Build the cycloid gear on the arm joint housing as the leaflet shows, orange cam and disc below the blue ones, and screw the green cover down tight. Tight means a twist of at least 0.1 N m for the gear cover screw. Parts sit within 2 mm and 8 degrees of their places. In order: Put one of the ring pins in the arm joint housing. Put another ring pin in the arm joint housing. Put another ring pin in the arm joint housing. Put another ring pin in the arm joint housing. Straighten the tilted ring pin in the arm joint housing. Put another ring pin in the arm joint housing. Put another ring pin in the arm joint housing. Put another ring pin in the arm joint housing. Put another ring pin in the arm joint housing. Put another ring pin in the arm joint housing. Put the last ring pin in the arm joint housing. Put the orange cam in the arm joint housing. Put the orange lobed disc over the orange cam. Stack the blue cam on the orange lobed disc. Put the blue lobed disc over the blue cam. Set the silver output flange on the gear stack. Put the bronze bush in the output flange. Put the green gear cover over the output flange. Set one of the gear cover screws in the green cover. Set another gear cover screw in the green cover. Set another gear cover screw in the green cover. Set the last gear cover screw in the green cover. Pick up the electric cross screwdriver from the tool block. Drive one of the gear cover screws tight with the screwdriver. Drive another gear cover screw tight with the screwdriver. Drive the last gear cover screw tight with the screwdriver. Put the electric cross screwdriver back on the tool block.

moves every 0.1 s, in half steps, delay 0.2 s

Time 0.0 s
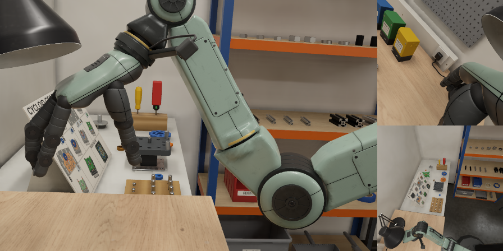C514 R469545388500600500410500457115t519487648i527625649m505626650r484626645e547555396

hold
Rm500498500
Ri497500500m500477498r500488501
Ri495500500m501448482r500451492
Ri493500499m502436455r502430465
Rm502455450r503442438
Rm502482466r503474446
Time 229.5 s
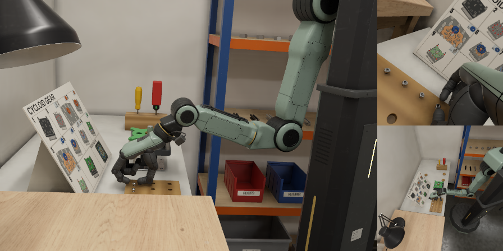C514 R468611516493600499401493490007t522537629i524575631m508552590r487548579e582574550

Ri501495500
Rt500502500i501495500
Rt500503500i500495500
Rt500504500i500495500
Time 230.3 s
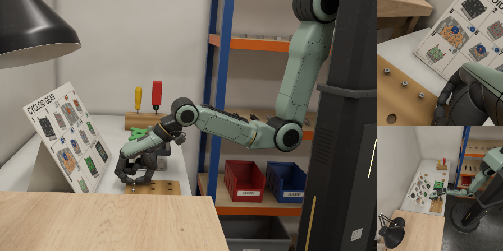C514 R468611516493600499401493490000t522542629i525565631m508552589r487548579e582574550

R500494500m500500496r500500497
R500486500m500500497r500501497
R499476502m500500497
R499468502
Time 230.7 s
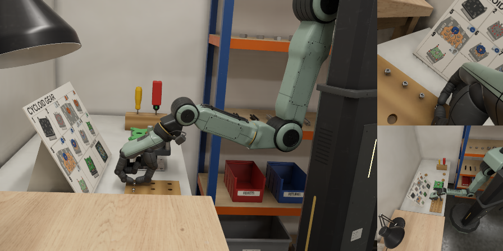C514 R468610515493600499401493490000t522543629i525566631m508552585r487548575e582574550

R496454505
R494432511
R484422523
R471424541
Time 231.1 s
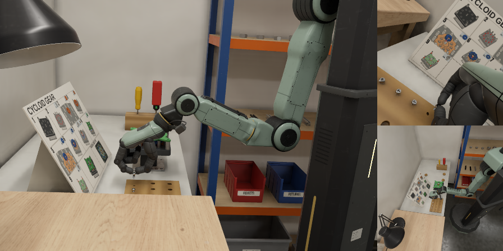C514 R468601516493600499401493490000t522543629i525566631m508552582r487550574e580573549

R461440559
R450460573
R448476586
R453486593
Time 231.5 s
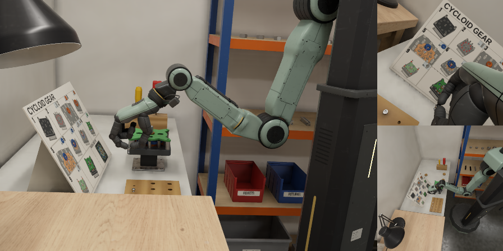C514 R461586527493600499401493489000t522543629i525566631m508552582r487550574e571572549

R465488597502502501500
R478490602
R492490603
R508490603
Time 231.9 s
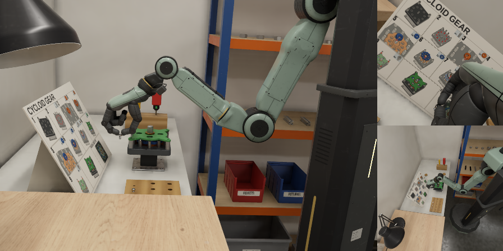C514 R452583548493600499401493490000t522543629i525566631m508552582r487550574e561569554

R517490602
R521494600
R520502584
R514512560
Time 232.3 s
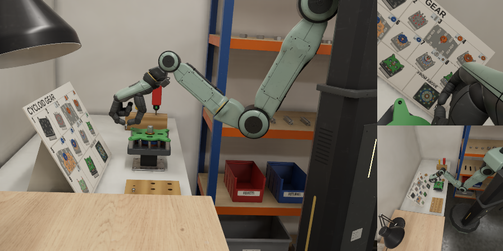C514 R454581571492600499401492490000t522543629i525566631m508552582r487550574e560568561

R508514532
R503506512
hold
hold
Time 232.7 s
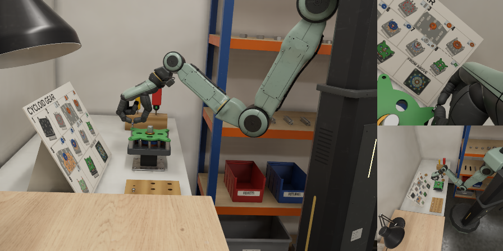C514 R456583582493600499401492490000t522543629i525566631m508552582r487550574e562568566

R500500500496500502500
R502500501493500505500
R502502501492500507500
R502502501491498505500
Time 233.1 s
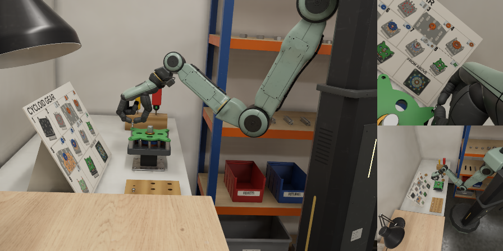C514 R456583582491600497401491490000t522543629i525566631m508552582r487550574e562568566

R502502501491498505500
R500504503491500505500
R502508501
R500512500
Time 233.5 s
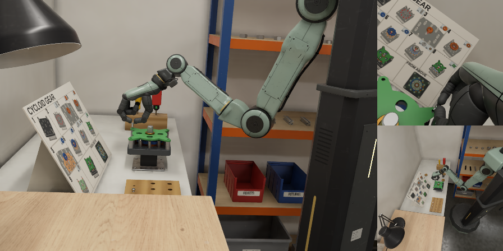C514 R456583582487599491401486490000t522543629i525566631m508552582r487550574e564569567

R498512499
R498510499
R500506500
hold
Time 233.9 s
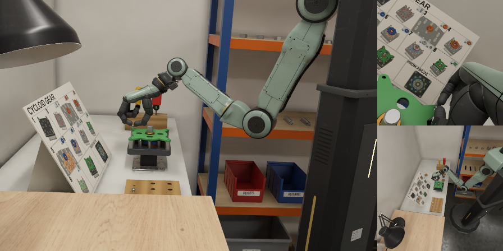C514 R456585582486598489402485490000t522542629i525565630m508552582r487550574e566570567

hold
Rt500502499
R497502500t500501500i500499500
Rt500499500i500501500
hold
Rt500499500i500502500
Rt500498500i500502500
Rt500496500i500503500
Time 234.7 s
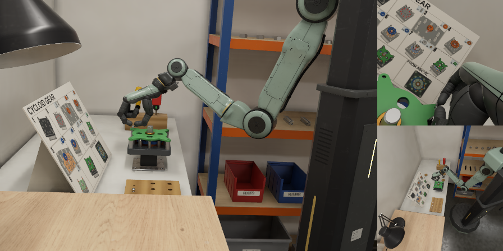C514 R456586582486598489402485490000t522541628i525566630m508552582r487550574e566570567

Rt500492502i499508500m500500502r500499502
Rt500494500i498509500m500500504r500499504
Rt500498500m500500505r500499504
R501496498t500502500m499500504r500500503
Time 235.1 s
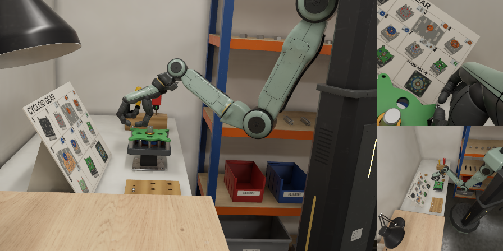C514 R456586582486598489402485490005t522537629i525570630m508552583r487549574e566570567

R501478498i500501500m499500503r500500502
R501460496r500500502
R504448482
R507448462
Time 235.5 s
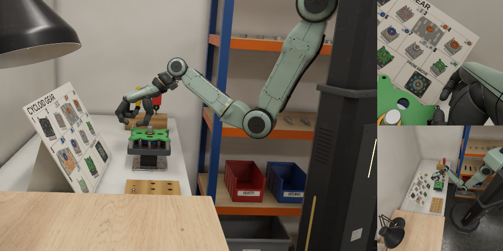C514 R456584582486598489402485491010t522536629i523577631m508552588r487549578e565569567

R510468432501500498500
R514492407504500498500
R519512398505500497500
R519522398
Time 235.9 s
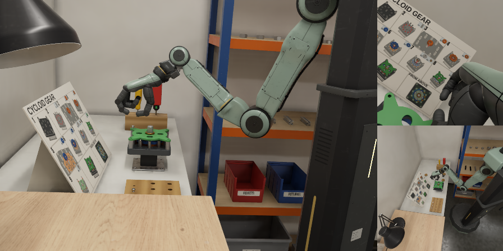C514 R458574573486599490402485491009t522536629i524577631m508552589r487548580e564569565

R518530397502500497500
R516532398502500497500
R518534400502498497500
R518534400504498498500
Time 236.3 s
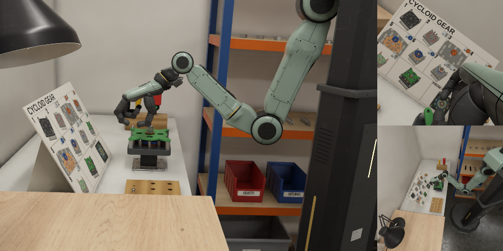C514 R462578551488599493401488491009t522536629i524577631m508552589r487548580e570572556

R518536400504500498500
R517540401502500497500
R516546406502500497500
R515554413
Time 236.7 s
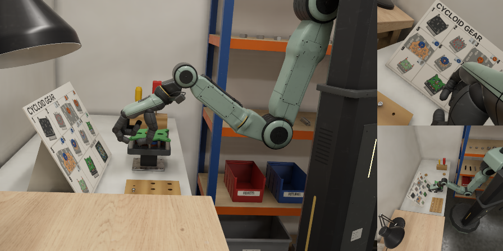C514 R466586528491600497401490490009t522536629i524577631m508552589r487548580e575573551

R513566431501500498500
R510570452501500498500
R505558474
R502542491
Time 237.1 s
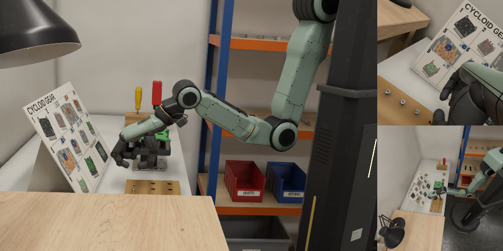C514 R469599509493600499401493490009t522536629i524577631m508552589r487548580e578573547

R501530498
R500524500
hold
hold
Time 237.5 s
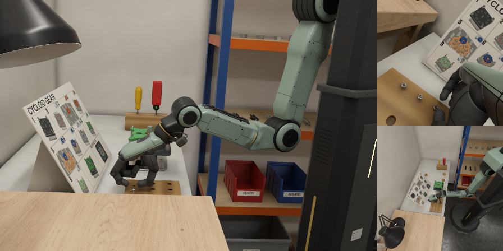C514 R470609505493600500401493490009t522536629i524577631m508552589r487548580e580573547

hold
hold
Rt500503500i500497500
Rt500504500i500495500
hold
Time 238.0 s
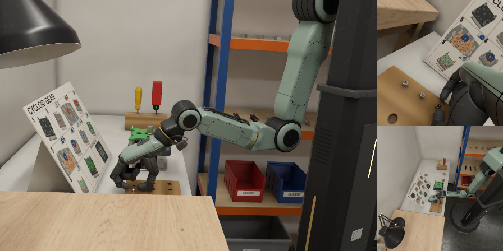C514 R470611505493600499401493490009t522536629i524577631m508552589r487548580e580573547

Ri501495500
Ri501495500
Rt500501500i500495500
Rt500503500i500495500
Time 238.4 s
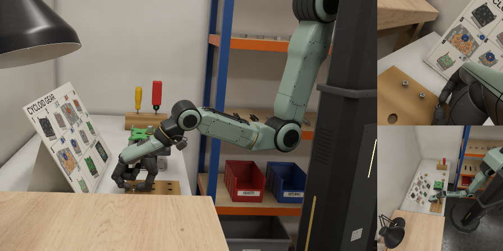C514 R470611506493600499401493490002t522540629i524571631m508552589r487548580e580573547

Rt500504500i500495500
Rt501505500i501495500
Rt500500499i500499499
R500502500t501502498i501497498m500500499r500500498
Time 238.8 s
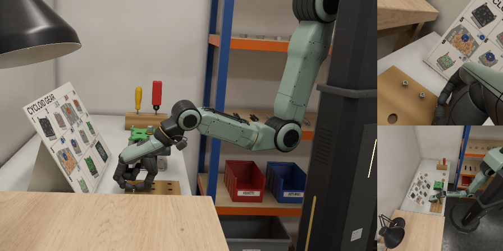C514 R470610505493600499401493490000t522543629i525566631m508552589r487548580e580573547

Rm500500497r500500496
Rm500500496
Rt500503499m500500496r500500497
R500496500m500500497r500501497
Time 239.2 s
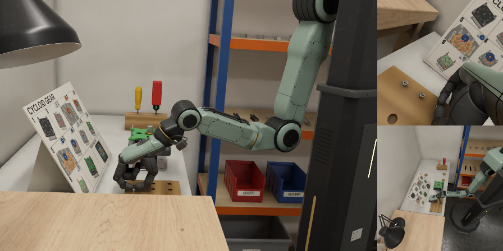C514 R470611506493600499401493490000t522543629i525566631m508552587r487549577e580573547

R500488500
R499480502
R499476504
R496470518
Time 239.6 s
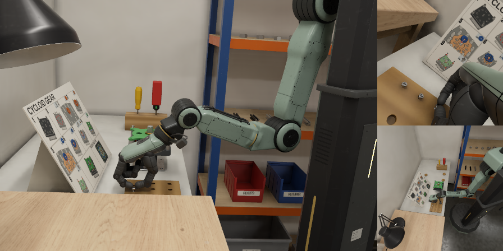C514 R470609506493600499401493490000t522543629i525566631m508552583r487549574e580573547

R490462538
R487458559
R485456574
R483456580
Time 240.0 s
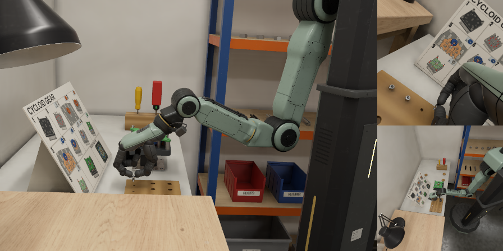C514 R468601512493600499401493490000t522543629i525566631m508552583r487550573e579573548

R481456582
R481456582
R481456582
R481458582
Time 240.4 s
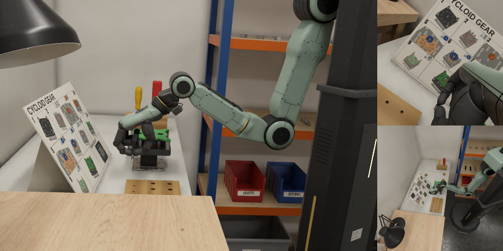C514 R464592530493600499401493490000t522543629i525566631m508552583r487550573e576573550

R483462580
R487474566
R490492545
R495500526
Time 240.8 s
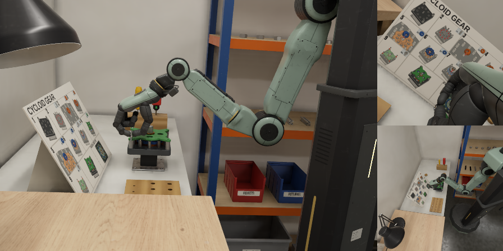C514 R460583548493600499401493490000t522543629i525566631m508552583r487550573e569571554

hold
hold
R500502500
hold
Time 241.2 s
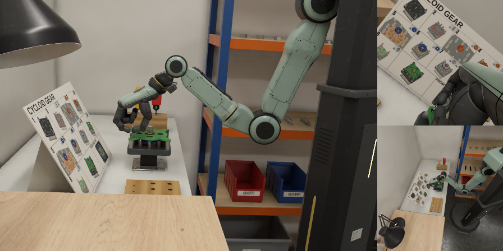C514 R460582552493600499401493490000t522543629i525566631m508552583r487550573e567571556

hold
R500500500494498501500
R500502500492498501500
R502502501492500501500
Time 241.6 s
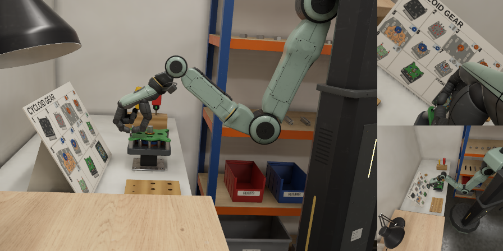C514 R459583552493600499401493490000t522543629i525566631m508552583r487550573e567571556

R502504501493500502500
R500510500
R500514500
R500514500
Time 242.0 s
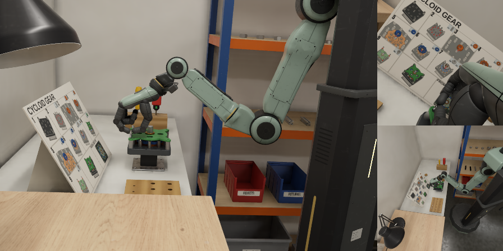C514 R460584552492599493401491490000t522543629i525566631m508552583r487550573e568571557

R500510500
Rm500500499
hold
Ri500497499
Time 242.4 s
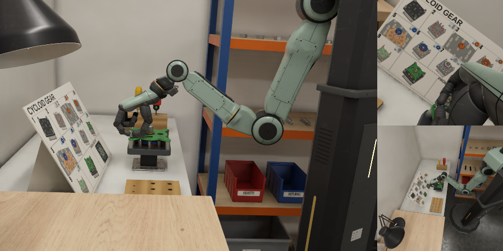C514 R460586552491599493401491490000t522542629i525565631m508552582r487550573e570571557

hold
Rt500502499i500499499
Rt501500500i501500500
Rt500499500i500501500
hold
R498502499t500498500i500502500
Ri500502500
Rt500494501i499505500m500500501
Rt500490501i498510500m500500504r500499503
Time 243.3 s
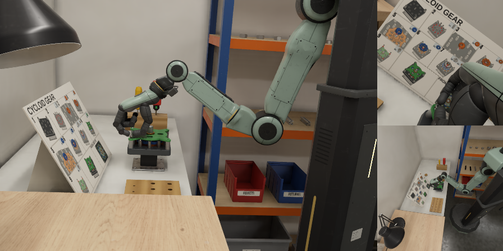C514 R459586552492599493401491490000t522541628i525567631m508552582r487550573e570571557

Rt501493501m500500503r500499505
Rt500498500m500500503
R500492500t500503500i500501500m500500503r500500503
R500476500t500503499
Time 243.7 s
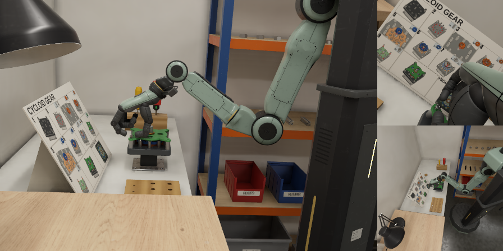C514 R459586552492599493401491490013t522533629i523576631m508552586r487548577e570571557

R501472488m500500503r500500501
R508486468
R512506443501500498500
R516526421504500498500
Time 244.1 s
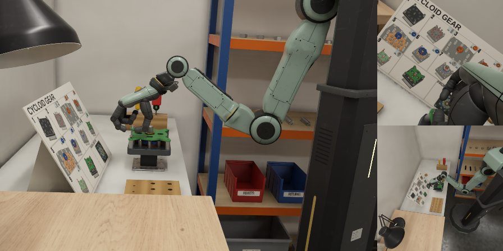C514 R460582550491599493401491490010t522536629i524577631m508552589r487549579e568571557

R518536410
R519542408503500500500
R519542408503500500500
R520542406503500500500
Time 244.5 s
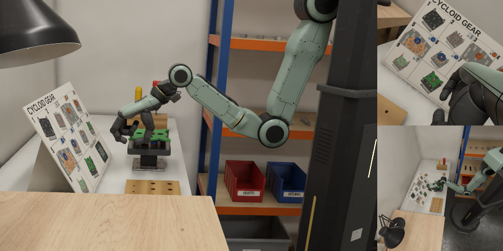C514 R463588533492600495401492490010t522536628i524577631m508552590r487548579e572572552

R519542405503500500500
R517542407
R516542411502500501500
R516542421503500500500
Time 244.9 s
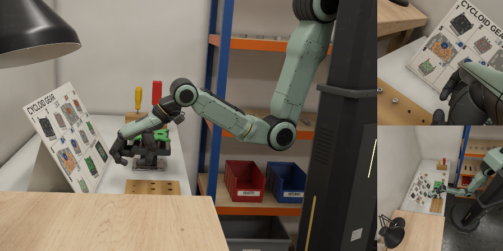C514 R467597512493600499401493490010t522536628i524577631m508552590r487548579e576573548

R513538441
R508534468
R501528488
R501524498
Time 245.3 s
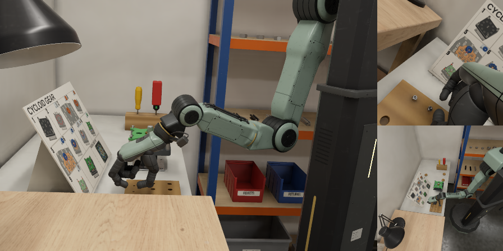C514 R470606496493600500401493490010t522536628i524577631m508552590r487548579e577573544

R500516500
R500508500
hold
hold
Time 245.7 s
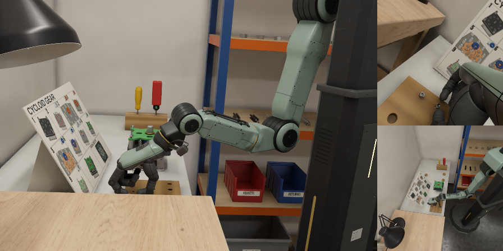C514 R470611496493600500401493490010t522536628i524577631m508552590r487548579e578573544

hold
Rt500502500i500496500
Rt500504500i500495500
Ri501495500
Rt500503500i501495500
Ri501495500
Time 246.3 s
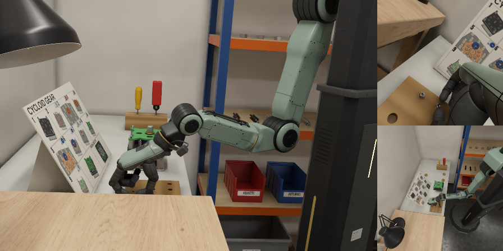C514 R470611496493600500401493490006t522537629i524574631m508552590r487548579e578573544

Rt500502500i500495500
Rt500503500i500495500
Rt500504500i501495500
Rt500499500i500499499
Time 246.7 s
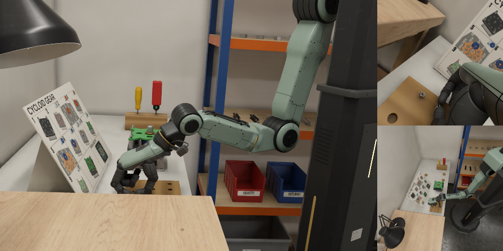C514 R470611496493600500401493490000t522541629i525568631m508552590r487548579e578573544

R500500500t500501499i500498498m500501498r500500499
Rm500500497r500500497
Rt500503499i500497499m500500496r500500496
R500496500m500500496
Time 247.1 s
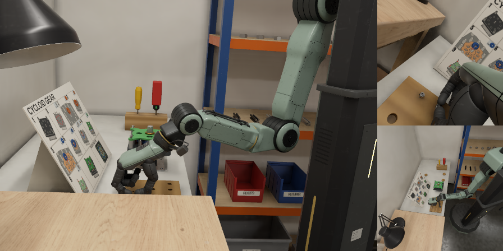C514 R470611496493600500401493490000t522541629i525566631m508552589r487548579e578573544

R500486500r500501497
R502478501t501503499m500500497
R503476505
R507472521
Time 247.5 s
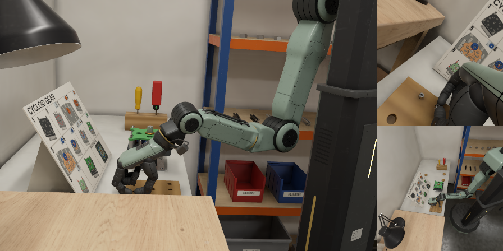C514 R470610496493600500401493490000t522542629i525565631m508553584r487549575e578573544

R512466543
R519462563
R525462581
R528462588
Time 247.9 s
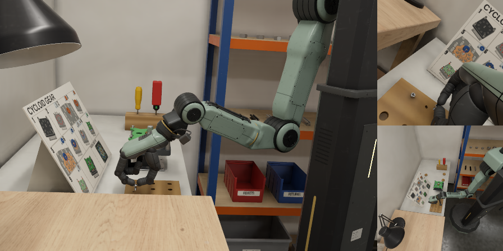C514 R472603500493600500401493490000t523542629i525565631m508552582r487550574e579573546

R528464588
R528466588
R526466589
R526464589
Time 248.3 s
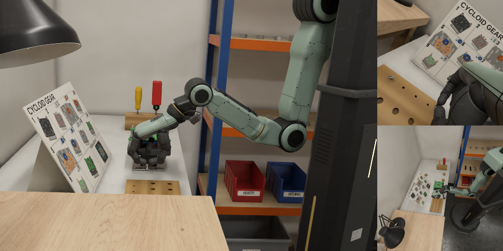C514 R478594519493600499401493490000t523542629i525565631m508552582r487550574e587574551

R528464588
R526466587
R524470585
R522480573
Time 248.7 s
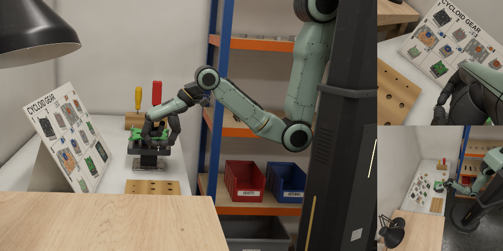C514 R484586539493600499401492490000t523542629i525565631m508552582r487550574e592575554

R516496551
R508506529
R503504512
hold
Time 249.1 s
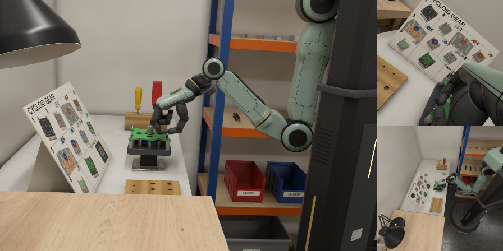C514 R489582554493600499401493490000t523542629i525565631m508552582r487550574e594575554

hold
R498502499501500496500
R497504500501500493500
R499508502
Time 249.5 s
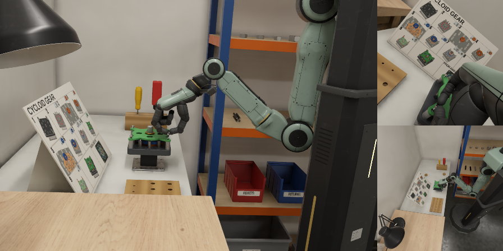C514 R489583556493600500401493490000t523542629i525565631m508552582r487550574e594575554

R500514500
R500512500
R502508501
R500506500
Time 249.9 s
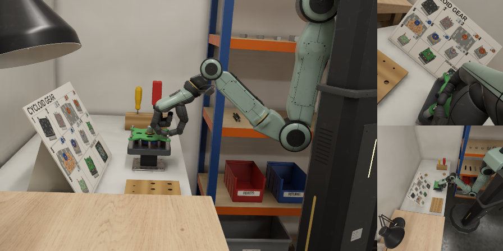C514 R489585556496600500401496490000t523542629i525565631m508552582r487550574e593575555

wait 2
Rt500502499
Rt500501500i500499500
R500502500t500499500i500501500
hold
Rt500498500i500502500
R500500500
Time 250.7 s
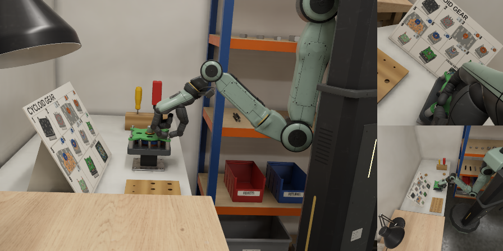C514 R489586556496600500401496490000t522541629i525565630m508552582r487550574e593575555

Rt500497500i499503500
Rt500494500i499509500m500500503r500499503
Ri499510500r500499504
Rt500497500i499507500m500501504r500499504
R500496500t500501500m500500503r500500503
